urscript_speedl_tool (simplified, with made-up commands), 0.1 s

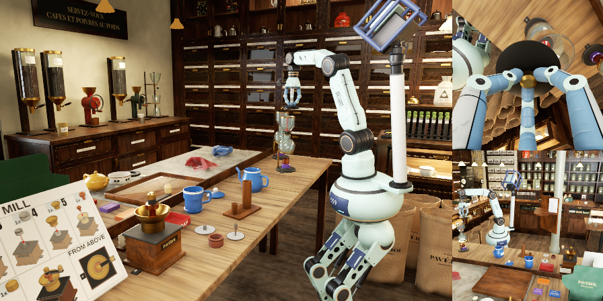R 385 119 1936, -1 100 0, 23 0 97, 16, tips 0 -16 146, 15 9 146, -13 8 146. Base. Camera 536, 0 20 98, 100 0 0

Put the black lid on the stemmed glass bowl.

speedl(in_tool([0.002, 0.040, 0.086, 0.00, 0.00, 0.00]), a=5)
rq_move(253)
set_thumb([0.000, 0.000, 0.000])
set_index([0.000, 0.000, 0.000])
set_middle([0.000, 0.000, 0.000])
set_base([0.000, 0.000, 0.00])
